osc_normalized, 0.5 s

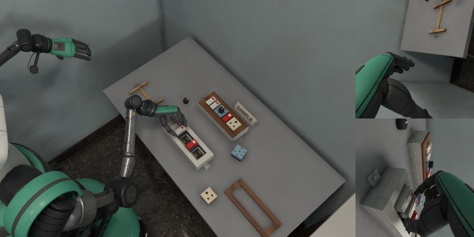R 550 -250 61, -19 -72 -67, 97 -26 -1, 29, tips 12 17 124, 14 77 126, 7 45 63, -10 43 56, -22 42 51. L 518 264 182, 34 25 -91, -59 81 0, 96, tips 15 12 123, 21 -106 124, 4 -106 125, -13 -107 122, -28 -104 102. Base. Camera 144 -610 1169, 35 31 -88, 60 -80 -5

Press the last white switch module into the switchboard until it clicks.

[-0.131, 0.042, 0.160, 0.000, 0.000, 0.000, 0.23, 0.009, -0.036, 0.003, 0.007, 0.032, 0.000, 0.000, -0.007, 0.061, 0.001, -0.012, 0.051, 0.004, -0.016, 0.026, 0.000, 0.000, 0.000, 0.000, 0.000, 0.000, -1.00, 0.000, 0.000, 0.000, 0.000, 0.000, 0.000, 0.000, 0.000, 0.000, 0.000, 0.000, 0.000, 0.000, 0.000, 0.000, 0.000, 0.000, 0.000]
